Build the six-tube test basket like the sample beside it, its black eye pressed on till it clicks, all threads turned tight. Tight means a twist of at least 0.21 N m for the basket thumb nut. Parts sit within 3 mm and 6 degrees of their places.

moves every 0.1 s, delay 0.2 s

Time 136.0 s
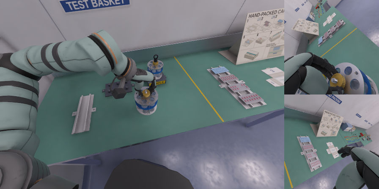C553 R572507287500600500581500558081t513469589i518610590m503610591e606483224 L499565305500600500411500455023t513479604i520444606m505445606e406533306

hold
hold
hold
hold
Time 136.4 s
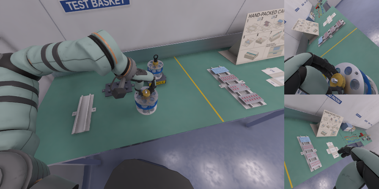C553 R572507287500600500581500558081t513469589i518610590m503610591e606483224 L499565305500600500411500455023t513479604i520444606m505445606e406533306

B500499500
hold
L500497498 B501498501
hold
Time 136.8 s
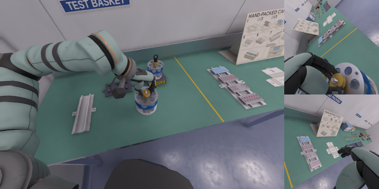C553 R572507287500600500581500558081t513469589i518610590m503610591e606483224 L500565305500600500411500455023t513479604i520444606m505445606e406533306

B501498501
B501497500
B502497500
B502497501
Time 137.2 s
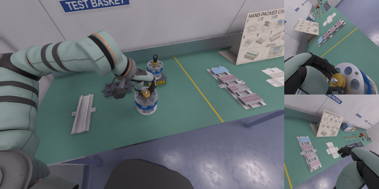C553 R572507287500600500581500558081t513469589i518610590m503610591e606483224 L499565305500600500411500455023t513479604i520444606m505445606e406533306

B501496501
B501496501
B502496501
B502496501
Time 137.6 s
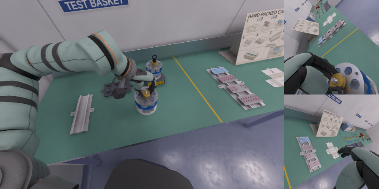C553 R572507287500600500581500558081t513469589i518610590m503610591e606483224 L499565305500600500411500455023t513479604i520444606m505445606e406533306

Lt505471489 B502496501
B502495502
B502495502
B502495501
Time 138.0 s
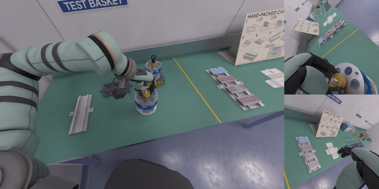C553 R572507287500600500581500558081t513469589i518610590m503610591e606483224 L499565305500600500411500455023t513479604i520444606m505445606e406533306

B502495501
B502495501
B502495501
B502495501
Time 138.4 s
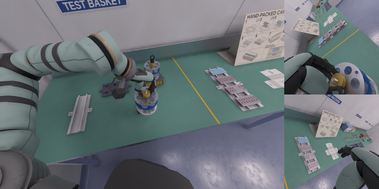C553 R572507287500600500581500558081t513469589i518610590m503610591e606483224 L499565305500600500411500455023t514479604i520444606m505445606e406533306

B502496502
B502496502
B502495501
B502495501
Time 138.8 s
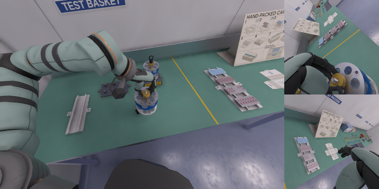C553 R572507287500600500581500558081t513469589i518610590m503610591e606483224 L499565305500600500411500455023t514479604i520444606m505445606e406533306

Lt502471489 B502496501
B502496501
B502496501
B501496501
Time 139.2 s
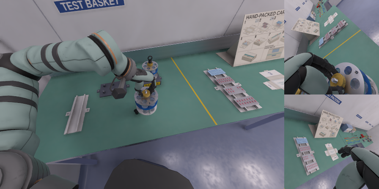C553 R572507287500600500581500558081t513469589i518610590m503610591e606483224 L499565305500600500411500455023t513479604i520444606m505445606e406533306

B501497501
B501497501
B501497501
B501498501
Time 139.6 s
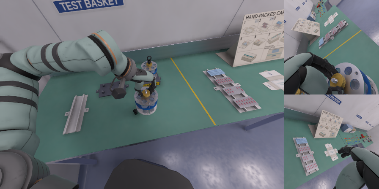C553 R572507287500600500581500558081t513469589i518610590m503610591e606483224 L499565305500600500411500455023t513479604i520444606m505445606e406533306

B501498500
hold
B501499500
hold
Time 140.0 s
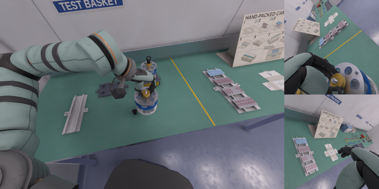C553 R572507287500600500581500558081t513469589i518610590m503610591e606483224 L499565305500600500411500455023t513479604i520444606m505445606e406533306

hold
hold
hold
B500499501
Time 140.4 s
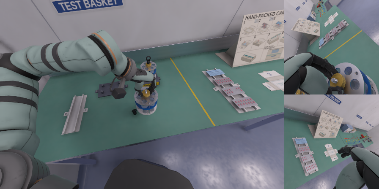C553 R572507287500600500581500558081t513469589i518610590m503610591e606483224 L499565305500600500411500455023t513479604i520444606m505445606e406533306

B500498501
B501498500
B501498500
B501498501
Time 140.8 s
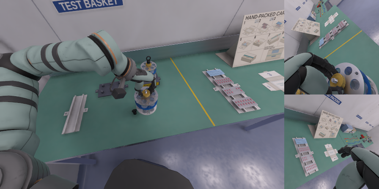C553 R572507287500600500581500558081t513469589i518610590m503610591e606483224 L499565305500600500411500455023t513479604i520444606m505445606e406533306

B501497501
Lt504471489 B501497501
B501497501
B502497501
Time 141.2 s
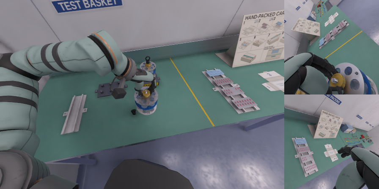C553 R572507287500600500581500558081t513469589i518610590m503610591e606483224 L499565305500600500411500455023t513479604i520444606m505445606e406533306

B502496501
B502496501
B502496501
B502496501
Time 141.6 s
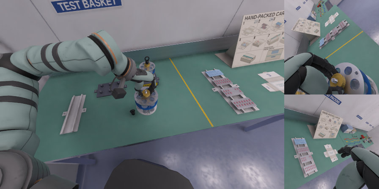C553 R572507287500600500581500558081t513469589i518610590m503610591e606483224 L499565305500600500411500455023t513479604i520444606m505445606e406533306

B502495501
B502495501
B502495501
B502495501
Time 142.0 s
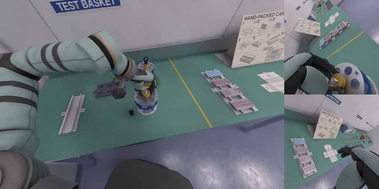C553 R572507287500600500581500558081t513469589i518610590m503610591e606483224 L499565305500600500411500455023t513479604i520444606m505445606e406533306

B502495502
B502495502
B502495501
B502495501
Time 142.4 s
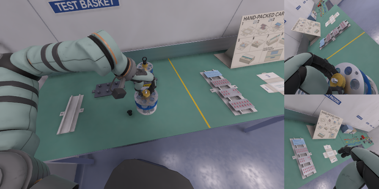C553 R572507287500600500581500558081t513469589i518610590m503610591e606483224 L499565305500600500411500455023t513479604i520444606m505445606e406533306

B502495501
B502496501
B502496501
B502496501
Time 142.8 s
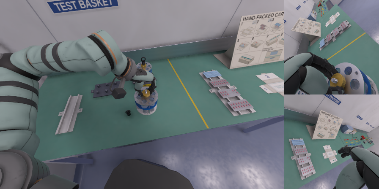C553 R572507287500600500581500558081t513469589i518610590m503610591e606483224 L499565305500600500411500455023t513479604i520444606m505445606e406533306

B501496501
B501496501
B502496501
B502497501
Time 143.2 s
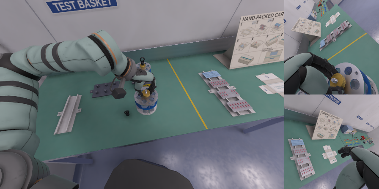C553 R572507287500600500581500558081t513469589i518610590m503610591e606483224 L499565305500600500411500455023t513479604i520444606m505445606e406533306

B501497501
B501497501
hold
B501499501
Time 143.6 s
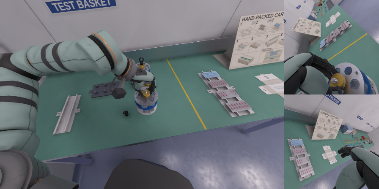C553 R572507287500600500581500558081t513469589i518610590m503610591e606483224 L499565305500600500411500455023t513479604i520444606m505445606e406533306

B501498501
hold
hold
hold
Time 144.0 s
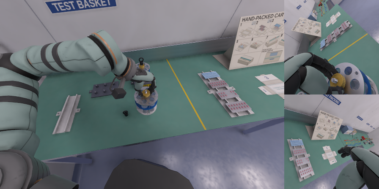C553 R572507287500600500581500558081t513469589i518610590m503610591e606483224 L499565305500600500411500455023t513479604i520444606m505445606e406533306

hold
hold
B500499500
B501498500
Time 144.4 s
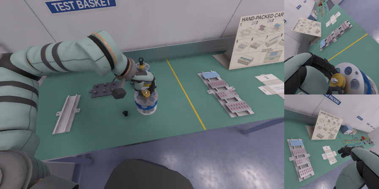C553 R572507287500600500581500558081t513469589i518610590m503610591e606483224 L499565305500600500411500455023t513479604i520444606m505445606e406533306

hold
B501498501
Lt505471489 B501497501
B501497501
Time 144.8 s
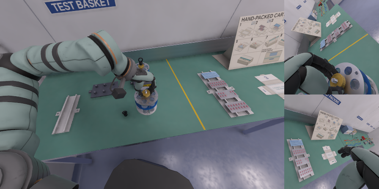C553 R572507287500600500581500558081t513469589i518610590m503610591e606483224 L499565305500600500411500455023t513479604i520444606m505445606e406533306

B501497501
B501497501
B502496501
B502496501
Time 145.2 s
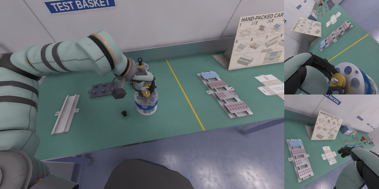C553 R572507287500600500581500558081t513469589i518610590m503610591e606483224 L499565305500600500411500455023t514479604i520444606m505445606e406533306

B502496501
B502496501
B502495501
B502495501
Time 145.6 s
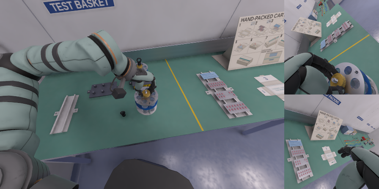C553 R572507287500600500581500558081t513469589i518610590m503610591e606483224 L499565305500600500411500455023t514479604i520444606m505445606e406533306

B502495501
B502495501
B502495501
B502495502
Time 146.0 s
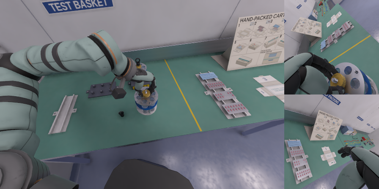C553 R572507287500600500581500558081t513469589i518610590m503610591e606483224 L499565305500600500411500455023t514479604i520444606m505445606e406533306

Lt502471488m499511495 B502495502
B502496501
B502496501
B502495501
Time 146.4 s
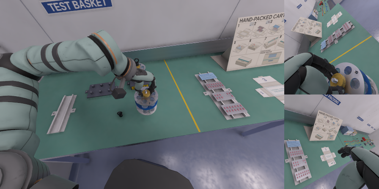C553 R572507287500600500581500558081t513469589i518610590m503610591e606483224 L499565305500600500411500455023t514479604i520444606m505445606e406533306

B502495501
B502496501
B501496501
B501496501
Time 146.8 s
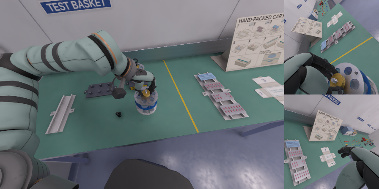C553 R572507287500600500581500558081t513469589i518610590m503610591e606483224 L499565305500600500411500455022t513479604i520444606m505445606e406533306

B502496501
B502497501
B501497501
B501497501
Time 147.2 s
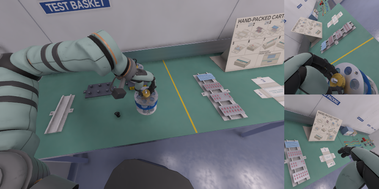C553 R572507287500600500581500558081t513469589i518610590m503610591e606483224 L499565305500600500411500455022t513479604i520443606m505445606e406533306

hold
B501499500
B501498500
hold
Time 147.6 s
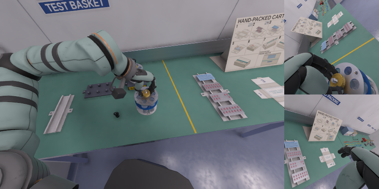C553 R572507287500600500581500558081t513469589i518610590m503610591e606483224 L499565305500600500411500455022t513479604i520443606m505445606e406533306

hold
hold
hold
B500498501
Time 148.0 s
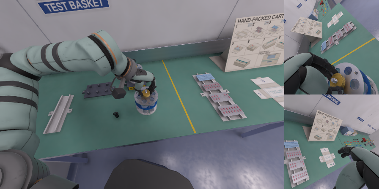C553 R572507287500600500581500558081t513469589i518610590m503610591e606483224 L499565305500600500411500455022t513479604i520443606m505445606e406533306

B501497501
B502497501
B502496501
B502496501
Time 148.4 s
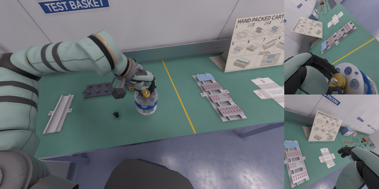C553 R572507287500600500581500558081t513469589i518610590m503610591e606483224 L499565305500600500411500455022t513479604i520443606m505445606e406533306

B502496501
B501496501
B501497501
hold
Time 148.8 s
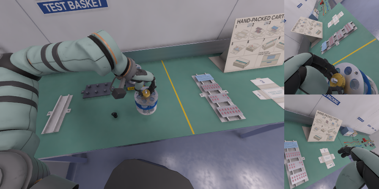C553 R572507287500600500581500558081t513469589i518610590m503610591e606483224 L499565305500600500411500455022t513479604i520443606m505445606e406533306

B500499500
hold
hold
hold
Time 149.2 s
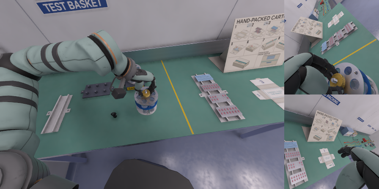C553 R572507287500600500581500558081t513469589i518610590m503610591e606483224 L499565305500600500411500455022t513479604i520443606m505445606e406533306

hold
hold
hold
R500498498
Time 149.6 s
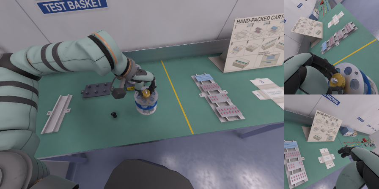C553 R572507287500600500581500558081t513469589i518610590m503610591e606483224 L499565305500600500411500455022t513479604i520443606m505445606e406533306

R499494497e498495499 L500492498e500493498
R499487496501500500500e497486495 L500485497e499483495
R499480495e496478493 L499478497501500500500e498476492
R499475495e495474493 L499474497e498472491
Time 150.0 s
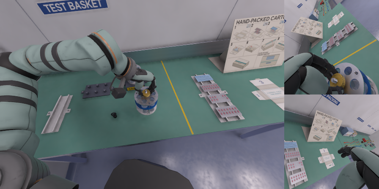C553 R572506287500600500581500558081t513469589i518610590m503610591e606483224 L500564306500600500411500455022t513479604i520443606m505445606e406533306

R500472497e493472494 L499471498e499470491
R500474499e494473495 L500472499e499473492
R500477500e495475496 L500475499e500475492
R500479500e496477497 L500477500e499477493
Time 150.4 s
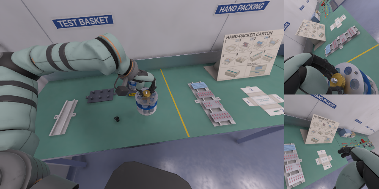C550 R574507292500600501581500558081t513469589i518610590m503610591e605484226 L501565311500600501411500455022t513479604i520443606m505445606e407532309

R500479499e496477497 L500477499e500478493
R500479499e496477497 L500478499e500478494
R500480499e497478498 L500478499e500478494
R500480499e497478498 L500477499e500478494
